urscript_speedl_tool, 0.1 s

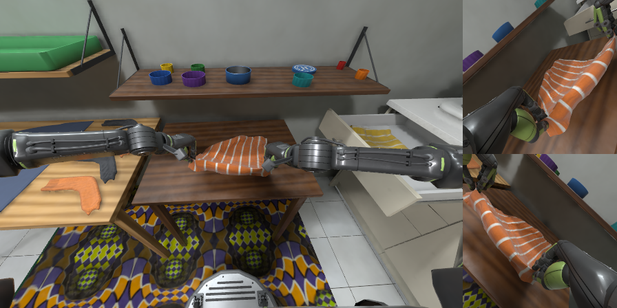R 138 431 368, -4 99 15, -28 -15 95, 0, tips 16 40 125, 23 52 126, 4 52 126, -13 47 122, -28 49 109. L -151 433 412, 8 99 13, -46 16 -88, 0, tips 16 -32 124, 21 -45 124, 8 -47 125, -13 -47 122, -28 -49 109. Base. Head -2 45. Camera 1333, 0 71 70, 100 0 0

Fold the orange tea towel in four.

speedl(in_tool([-0.014, -0.015, -0.137, -0.10, 0.03, -0.03]), a=5) # right
rq_move(255) # right
set_thumb([0.000, 0.000, 0.000]) # right
set_index([0.000, 0.000, 0.000]) # right
set_middle([0.000, 0.000, 0.000]) # right
set_ring([0.000, 0.000, 0.000]) # right
set_little([0.000, 0.000, 0.000]) # right
speedl(in_tool([0.034, 0.029, -0.138, 0.15, 0.02, -0.19]), a=5) # left
rq_move(255) # left
set_thumb([0.000, 0.000, 0.000]) # left
set_index([0.000, 0.000, 0.000]) # left
set_middle([0.000, 0.000, 0.000]) # left
set_ring([0.000, 0.000, 0.000]) # left
set_little([0.000, 0.000, 0.000]) # left
set_base([0.000, 0.000, 0.00])
set_head([0.00, 0.00])
